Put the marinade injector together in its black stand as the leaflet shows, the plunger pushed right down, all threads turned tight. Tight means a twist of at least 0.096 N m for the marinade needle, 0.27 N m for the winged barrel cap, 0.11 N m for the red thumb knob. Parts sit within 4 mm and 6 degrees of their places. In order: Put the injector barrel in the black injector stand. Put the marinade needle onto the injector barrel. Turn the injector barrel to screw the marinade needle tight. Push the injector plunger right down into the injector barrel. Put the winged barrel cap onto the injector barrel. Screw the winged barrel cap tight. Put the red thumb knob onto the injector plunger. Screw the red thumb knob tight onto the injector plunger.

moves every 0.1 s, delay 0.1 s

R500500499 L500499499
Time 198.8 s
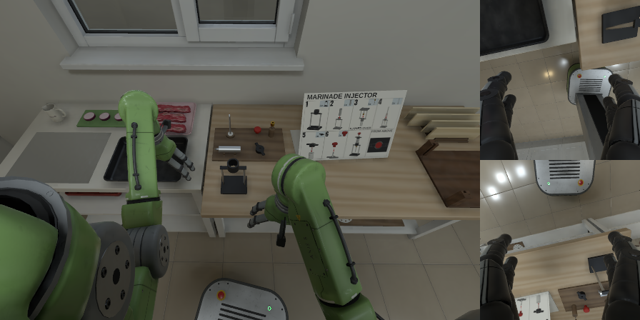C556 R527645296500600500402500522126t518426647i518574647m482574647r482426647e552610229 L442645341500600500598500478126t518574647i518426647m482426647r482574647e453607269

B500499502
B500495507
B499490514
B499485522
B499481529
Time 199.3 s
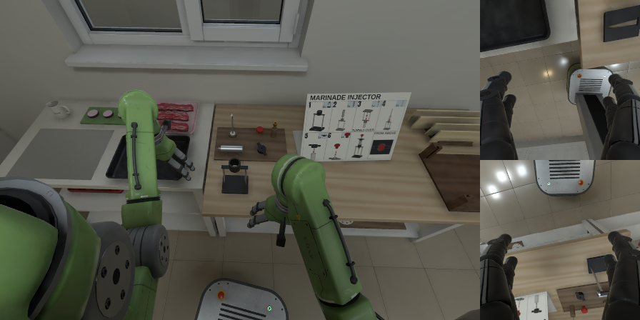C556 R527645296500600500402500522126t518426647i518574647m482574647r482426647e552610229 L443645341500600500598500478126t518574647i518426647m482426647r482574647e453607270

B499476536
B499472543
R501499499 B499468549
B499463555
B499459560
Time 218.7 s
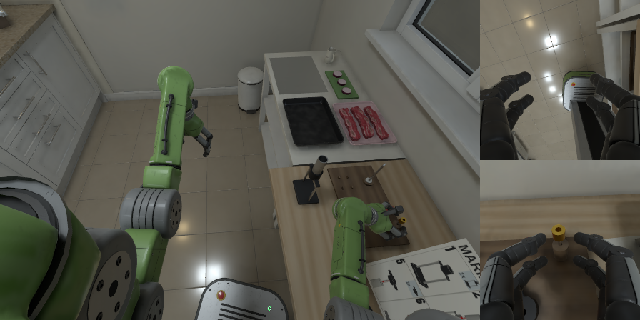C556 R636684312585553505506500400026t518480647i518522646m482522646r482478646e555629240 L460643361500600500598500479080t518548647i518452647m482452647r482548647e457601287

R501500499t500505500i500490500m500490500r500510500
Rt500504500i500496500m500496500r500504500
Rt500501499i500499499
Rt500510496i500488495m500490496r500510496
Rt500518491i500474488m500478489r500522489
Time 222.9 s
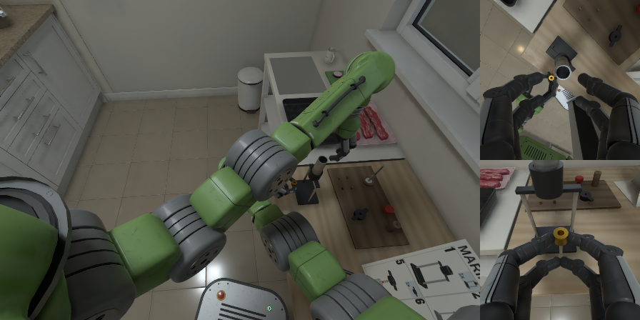C556 R549679346585552506508500400013t518487646i518516646m482506643r482494643e528616279 L567630349499600500568500427046t518531646i518469646m482469646r482531646e510579298

R511499502500499501500 L500509498
R505499499
L498501499
hold
hold
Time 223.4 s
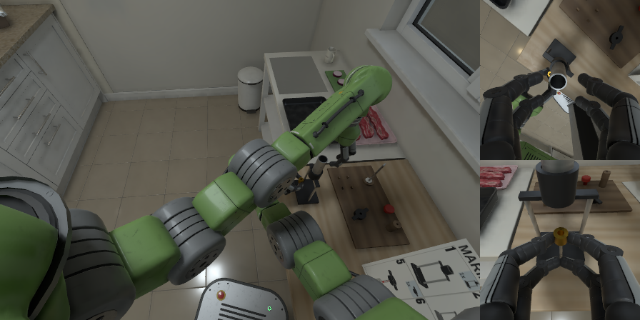C556 R553680348584553507508500400013t518487646i518516646m482506643r482494643e529616279 L568634349500600500568500427046t518531646i518469646m482469646r482531646e510581298

hold
hold
R500499499
hold
L497499499
hold
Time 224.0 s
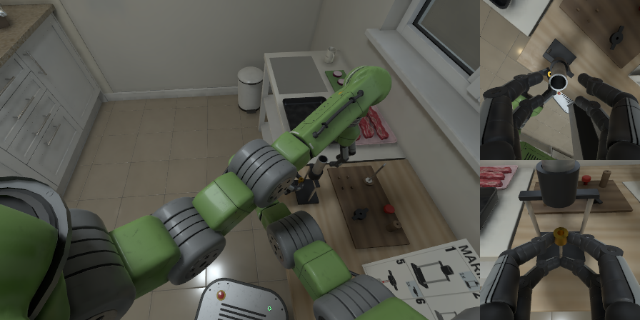C556 R553680348584553507508500400013t518487646i518516646m482506643r482494643e529616279 L568634349500600500568500427046t518531646i518469646m482469646r482531646e510582298

hold
hold
R503499499 L499509499500489500500t500496500i500504500m500504500r500496500
R507498499 L498519499500478500500t500490500i500510500m500510500r500491500
R513498500500500499500 L498521499500474500500t500488500i500512500m500512500r500489500
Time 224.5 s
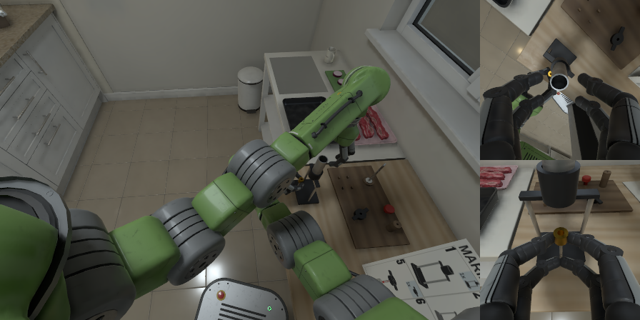C556 R554680348584553507508500400013t518487646i518516646m482506643r482494643e530617278 L567637349500600500575500434042t518529646i518471646m482471646r482529646e509583298

R518498501 L499516499500477500500t500488500i500512500m500512500r500489500
R519498501 L499509499500486500500t500489500i500512500m500512500r500489500
R518497500500500499500 L499504499t500498499i500503499m500503499r500497499
R512497500 Lt500494498i500510497m500510497r500490497
R506496500 Lt500489496i500515494m500516494r500485494
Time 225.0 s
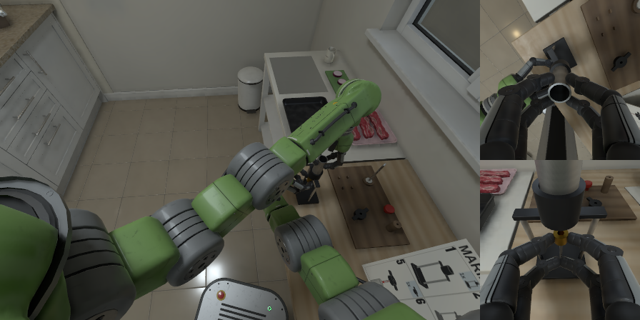C556 R563679349585552507508500400013t518487646i518516646m482506643r482494643e534618277 L567643349499600500590500457012t518515646i518486646m482486646r482515645e509584298

Lt500492498i500510497m500510497r500490497
Lt500493497i500509496m500509496r500491496
Li500510496m500510496r500490496
Lt500493497i500511495m500510495r500489496
hold
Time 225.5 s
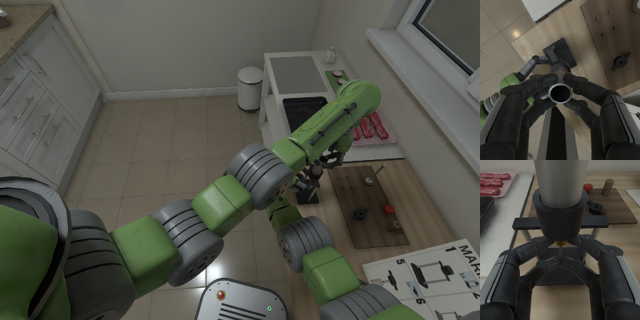C556 R564679349585552507508500400013t518487646i518516646m482506643r482494643e535618277 L567643349500600500590500457005t519511645i518490645m482490645r482512645e509584298

Lt499493497i500511495m500511495r500489495
R500498499 Li500512495r500488495
Lt499492497m500511495r500487495
R499497499 Lm500512495
R499496499 Li500512494r500487494
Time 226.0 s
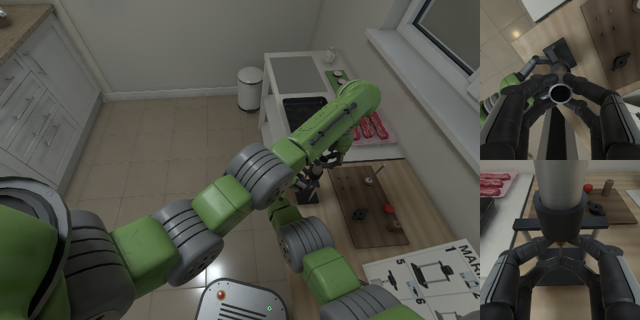C556 R564678349585552507508500400013t518487646i518516646m482506643r482494643e535618277 L567643349500600500590500457004t519510645i518490645m482490645r482511645e509584298

R499496499 Lt499492496i500513494r500486494
R500496499 Lm500513494
R500496499 Lt499491496i500514494
Lm500514493r500486493
Lr500485493
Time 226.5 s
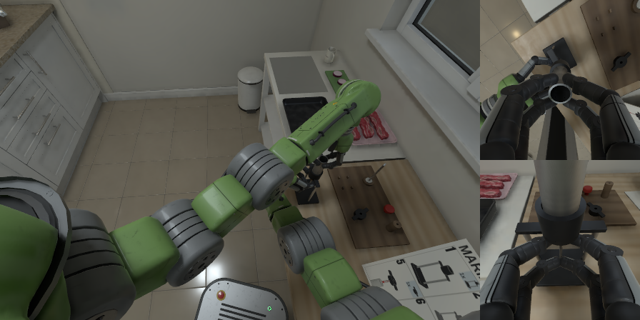C556 R564677349585552507508500400013t518487646i518516646m482506643r482494643e535618276 L567643349500600500590500457004t519510645i518490645m482490645r482511645e509584298

Li500515493m500515493
R499499499 Lt499491496
hold
hold
R499499498
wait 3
R499498499 L499499499500508500500
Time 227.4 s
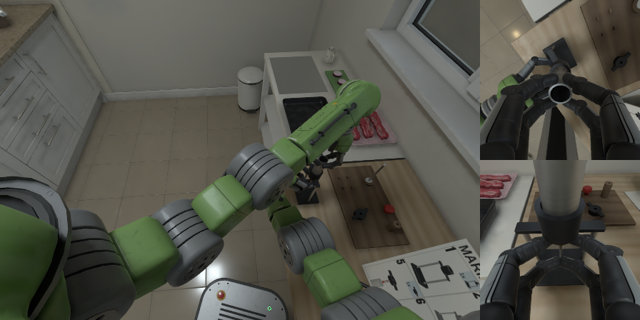C556 R564677349585552507508500400013t518487646i518516646m482506643r482494643e535618276 L567643349500600500590500457004t519510645i518490645m482490645r482511645e509584298

L499499499500519500500
Re500498502 L499499499500536499500e500510501
L499499498500551499500
R499498499 L498500498500559500500
L499499499500561500500
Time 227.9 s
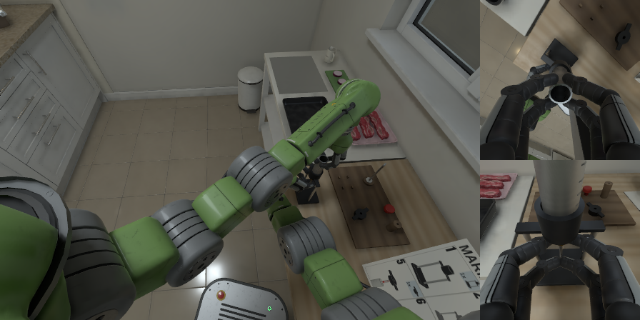C556 R564676349585552507508500400013t518487646i518516646m482506643r482494643e535617276 L567643349500600500540500408004t519510645i518490645m482491645r482511645e509588298

L499499499500560500500
L499499498500560500500
L499499498500560500500
L499500499500560500500
L498500499500560500500
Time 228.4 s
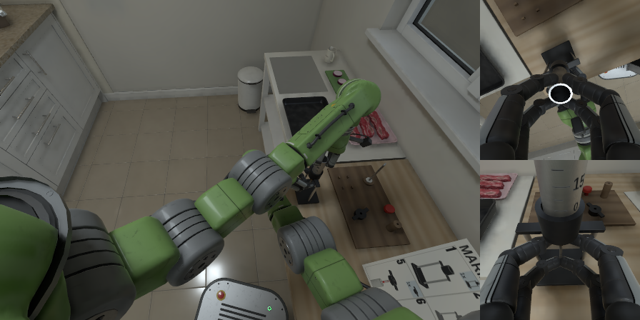C556 R564676349585552507508500400013t518487646i518516646m482506643r482494643e535617276 L567643349500600500445500417004t519510645i518490645m482490645r482511645e510591298

Ri500478490m500490495r500510495 L498499499500560500500
L499499499500560500500
L499499498500560500500i501515493m501514494r501484493
L499500498500560500500
L499500499500560500500
